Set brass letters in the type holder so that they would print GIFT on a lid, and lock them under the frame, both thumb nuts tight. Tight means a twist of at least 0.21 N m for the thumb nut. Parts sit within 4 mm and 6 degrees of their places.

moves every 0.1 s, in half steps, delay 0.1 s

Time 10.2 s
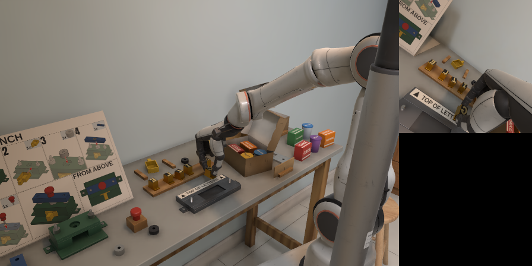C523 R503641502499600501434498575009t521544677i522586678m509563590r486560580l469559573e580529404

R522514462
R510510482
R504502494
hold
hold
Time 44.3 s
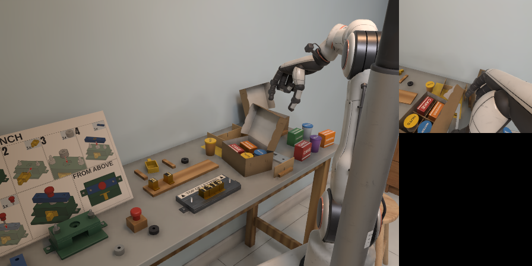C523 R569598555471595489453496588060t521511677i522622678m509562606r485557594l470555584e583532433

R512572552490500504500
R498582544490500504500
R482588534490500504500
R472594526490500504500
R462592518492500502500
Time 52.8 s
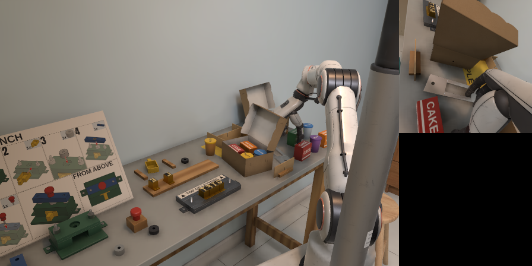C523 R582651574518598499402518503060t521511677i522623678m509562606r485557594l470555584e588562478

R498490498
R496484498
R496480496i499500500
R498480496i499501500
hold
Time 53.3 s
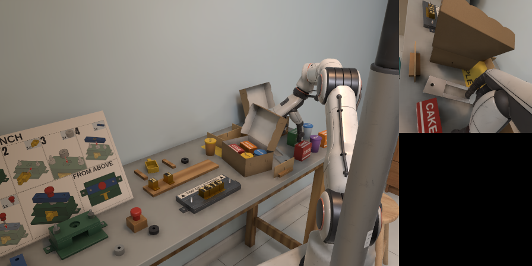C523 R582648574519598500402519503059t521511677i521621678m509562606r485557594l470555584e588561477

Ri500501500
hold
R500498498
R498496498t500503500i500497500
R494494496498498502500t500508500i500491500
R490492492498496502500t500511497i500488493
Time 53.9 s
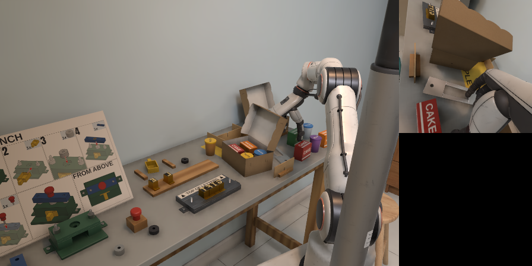C523 R582647574519598499402519503059t521511677i521621678m509562606r485557594l470555584e588561477

R490492490498494504500t500511491i501488487
R490492490498492508500t501511484i502490482
R490498490498492508500i501497491
R488502490498490508500t501503491i501498493
R488504488496488510500t501506494i501495496
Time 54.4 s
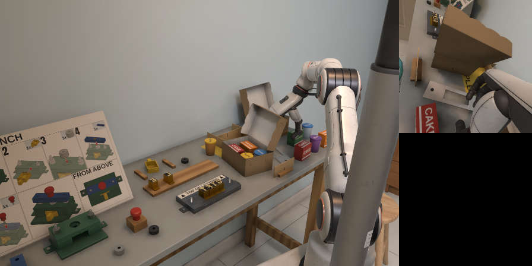C523 R579646572514599499401514497032t522529662i523603660m509562606r485557594l470555584e588562478

R490508488496486510500t500502496i500499498
R490510488498486508500t501500498
R490512488498486508500
R490512486498488508500t500499500
R490514486498488508500
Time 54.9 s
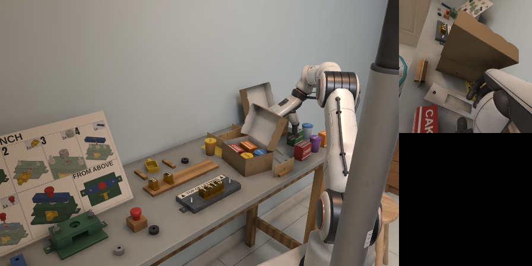C523 R575648569506600498401505484030t524531656i523602658m509562606r485557594l470555584e588565480

R488512486500488506500
R490512486500488504500
R490508486500490504500
R490510486500492504500
R490508488502494502500
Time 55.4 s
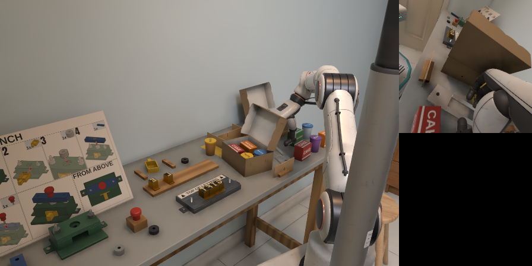C523 R572652566500600498404500473030t523531656i523602658m509562606r485557594l470555584e588566481

R492504490502494500500
R494500494
R498500498
hold
hold
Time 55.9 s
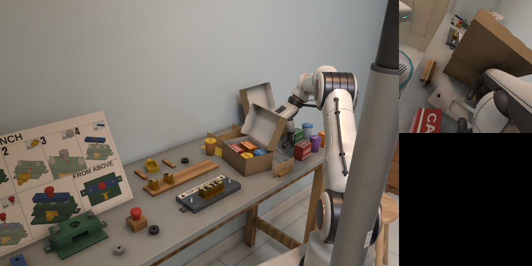C523 R571654564500600499405500469030t523531656i523602658m509562606r485557594l470555584e587565480

hold
R502502498
R502508498
R502510498
R500508498
R500508498
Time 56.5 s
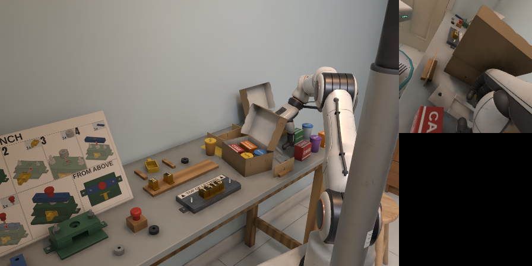C523 R571655564500600499405499469030t523531656i523602658m509562606r485557594l470555584e587566481

R500510498
R500510498
R498508498
R498508498
R500508498
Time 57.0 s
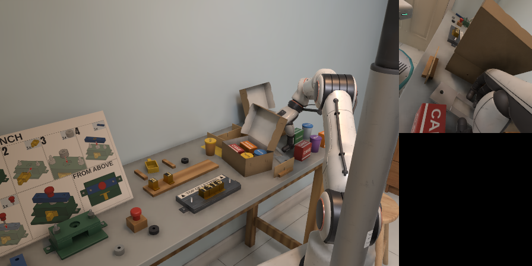C523 R571658564500600499405499469030t523531656i523602658m509562606r485557594l470555584e587567481

R500498498
hold
hold
Rt500501500
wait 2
R500498498i501497498
R500496498i501495498
R500494498i500499500
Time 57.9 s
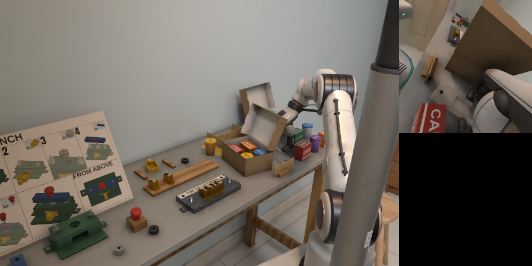C523 R571658564500600499405499469030t523530656i523601657m509562606r485557594l470555584e587567481

R500492498t500505499i500498500m500500498r500500498l500500499
Rm500500496r500500496l500501497
R500494498i500498499m500500495
Rt501505498i501496498m500500496r500501496l501501497
Ri501495498m500500496r500501497l501501497
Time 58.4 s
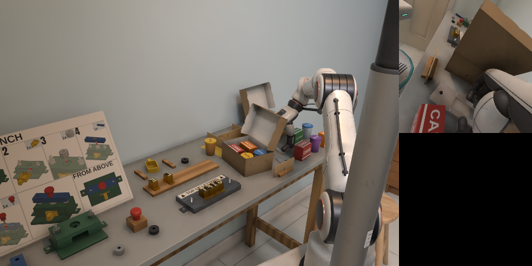C523 R571657564500600499405499469027t523533656i523600657m509562601r485557590l469556582e587566481

Rt501506497m500500496r500501496l501501497
Ri501494497l500500497
R500494498t500507497i501493497m500500497r500501497l500500498
R500492498m500501497r500501497l500500498
R500488498
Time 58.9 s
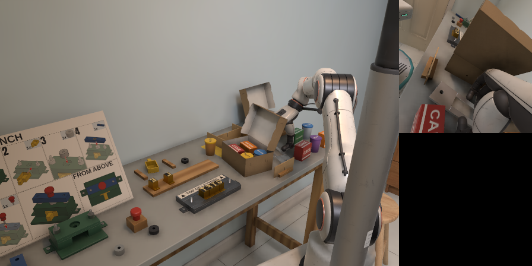C523 R571657564500600499405499469027t524532655i524600656m509562596r486559585l469557577e587566481

R500484496500502500500t500509497i501491497m500501498r500501497l501501498
R504474494494506504500
R508462494486510510500t500510497i501490497m500500497r500501498l500501498
R512452500480514510500
R514442506478518508500t501511496i502489496m500500497r499501498l500501498
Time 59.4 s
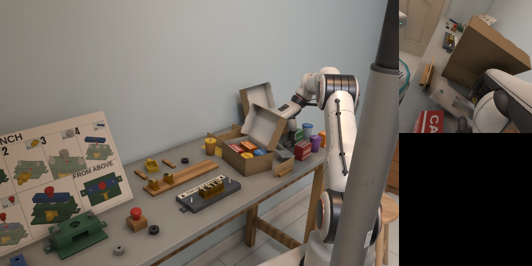C523 R572650563495600493403493475028t523533655i523600657m509563592r486560582l469558574e589567481

R520436506480522506500
R528434502484524504500
R528438502490520502500t500511497m500501499r500501498
R524444506494516502500
R520454506498512502500
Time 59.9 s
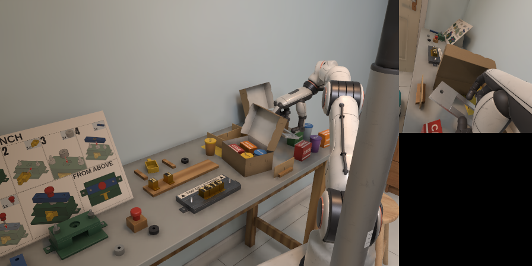C523 R578633565488597480401486495028t524533655i524600657m509564589r485561580l469559573e595572484

R516466504500508502500
R508478502500504502500
hold
hold
hold
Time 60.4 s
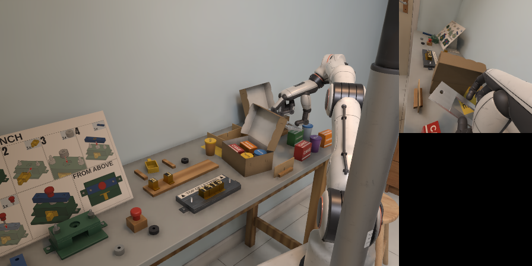C523 R581627566485597480401485501028t523533655i524600657m509564589r486561579l469559572e597574484

R508484502500500500500
R516466504498500500500
R516454500
R508448494
R498442484502502496500
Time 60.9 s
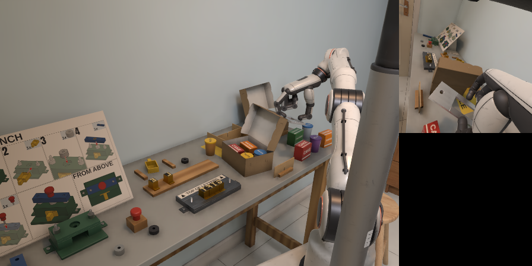C523 R584620567485597479401484501028t523533655i524600657m509564589r486561579l469559572e599579486

R490444476502502492500
R480442468504504492500
R474452464508506492500
R466454456510508490500
R458456452512510488500
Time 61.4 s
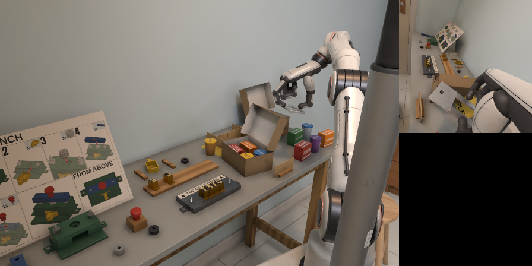C523 R580607560491598484400491504028t523533655i524600657m509564589r486561579l469559572e595563477

R452458448512512488500
R448462442512514488500
R444468440514514488500
R438472434516516490500
R434480430516518490500
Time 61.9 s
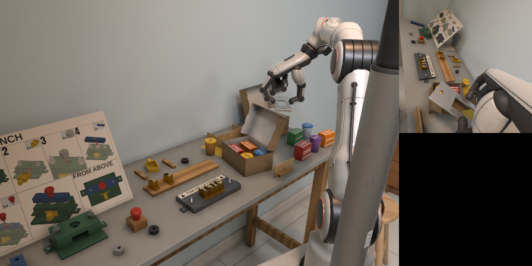C523 R566598546501600495401502517028t523533655i524600657m509564589r486561579l469559572e584539450

R428486426514518492500
R426494426514520494500
R424506424514522494500
R424516424512520496500
R422528424510520498500
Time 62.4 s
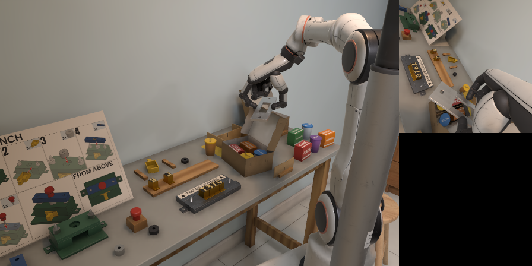C523 R546598527510599507407507536028t523533655i524600657m509564589r486561579l469559572e577529416

R424538428508522500500
R428550430506522504500
R428562430504520506500
R432570434500520506500
R436572440498520508500
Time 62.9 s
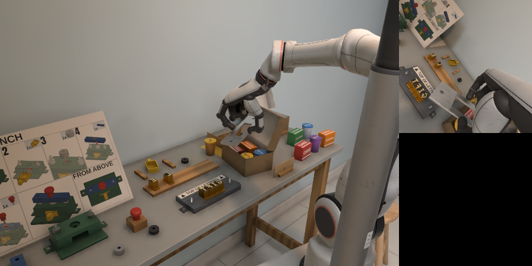C523 R526612508511599510417504555028t523533655i524600657m509564589r486561579l469559572e582530393

R438576444498518508500
R442578446498518508500
R448574450498516508500
R452572454496514508500
R458568460496512506500
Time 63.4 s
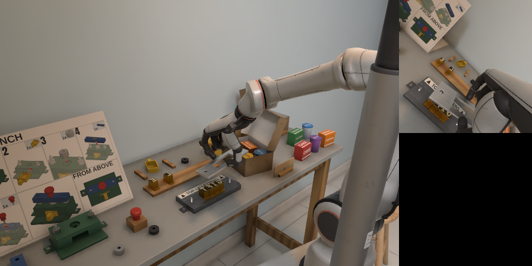C523 R510633493507600506427501569028t523533655i524600657m509564589r486561579l469559572e589531391

R464558468496510506500
R472544478496508506500
R482532484498506504500
R492516492
hold
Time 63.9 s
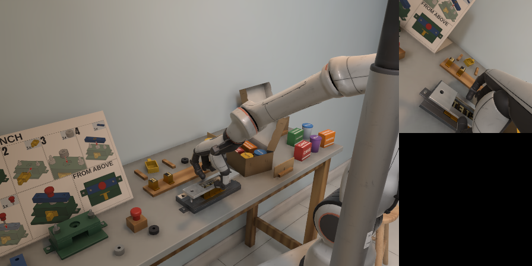C523 R502646486503600503433500574028t523533655i524600657m509564589r486561579l469559572e587530398

hold
hold
hold
hold
R502498502
hold
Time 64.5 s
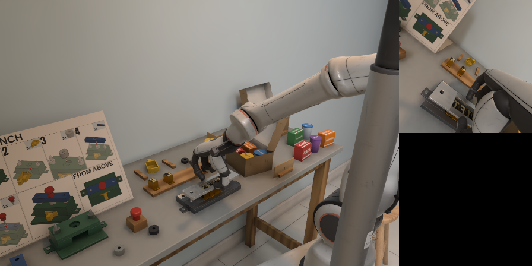C523 R501646486503600503433500574028t523533655i524600657m509564589r486561579l469559572e587530398

R502498502
hold
hold
R500498500500502500500
hold
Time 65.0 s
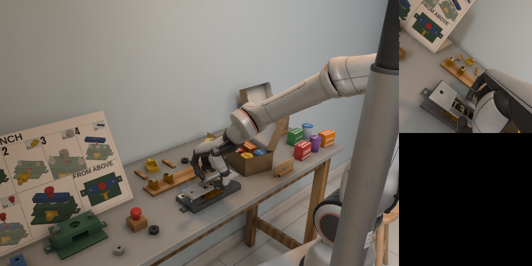C523 R502646486503600503433500574028t523533655i524600657m509564589r486561579l469559572e587530398

R500500500498502498500
R502504500
R502508500
R502510498
R502510500
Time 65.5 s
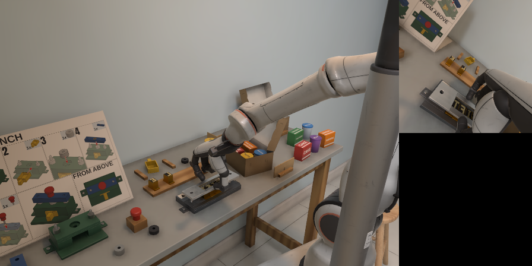C523 R501647486504600502434501575028t523533655i524600657m509564589r486561579l469559572e586529399

R500510500
R500510500
R502510500
R502508500
R502508500
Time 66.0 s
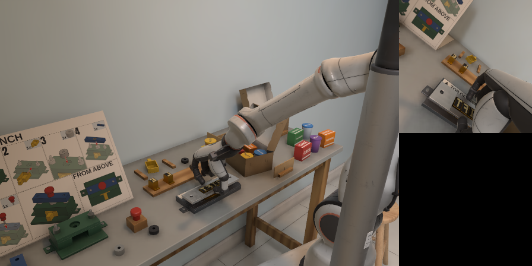C523 R501650486504600502434501575028t523533655i524600657m509564589r486561579l469559572e585529401

R502510500
R502510500
R500508500
R500506500
hold
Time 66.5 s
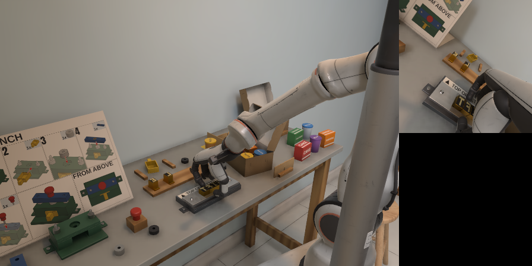C523 R501653486504600502434501575029t523532656i524600656m509564589r486561579l469559572e583529402

R502498500
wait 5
Rt501506498i501494498
R502498500t500501500i500499500
Rt500499501i500501500
R502496500t498499502i500502501
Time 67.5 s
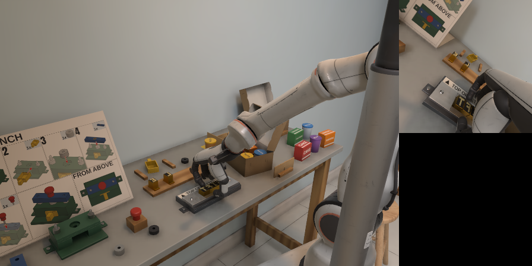C523 R501653486504600502434501575029t523532656i524600656m509564589r486561579l469559572e583529402

Rt498499503i499503502
R502496500t500499502i499503504m500498506r500498505l501498503
R502486500m500497510l501496505
R500474500t500499501m500497511r500497509l501497508
R500454500t500499501m500500509r500499506
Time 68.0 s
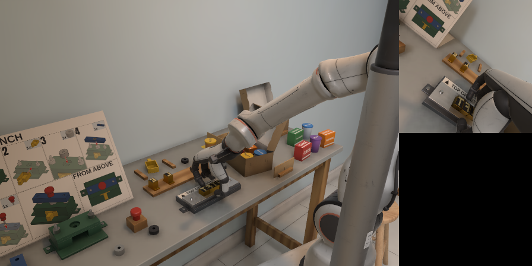C523 R502652486504600502434501575031t522531659i523604660m509562595r486559583l469557575e584529402

R502442498m500501506r500500505l501499504
R502448500r500500503l501500502
R500468500m500500502r500500503l501500503
R500484500r500500503
Rr500499502l500500502
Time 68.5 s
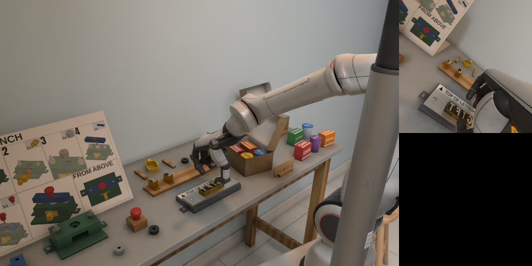C523 R502640486504600502434501575032t523530660i523604661m509562605r486558591l470555582e589530396

Rr500499502
hold
hold
Rt500496504i498505506
Rt501484513i497519515
Rt502471517i498534516
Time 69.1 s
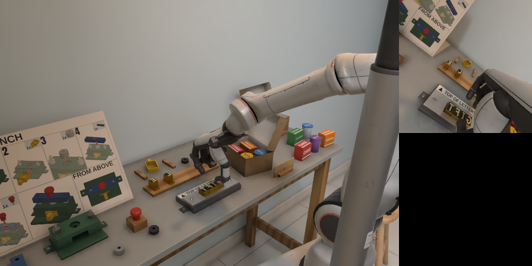C523 R502639486504600502434501575036t523527662i521608665m509562605r486557594l469555584e590530396

Rt499465511i501535508
Rt499473503i502519501
Ri501509498
Rt499494498
hold
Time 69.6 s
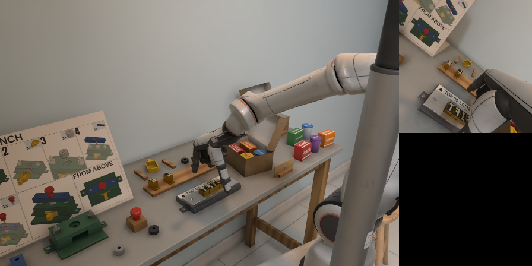C523 R502639486504600502434501575096t523486676i521645677m509562605r486557594l469555584e590530396

hold
hold
R498498508500502500500t500510502i500495502
R494498516500504500500t500516502i500489502
R490500528500510502500t500517501i500488501
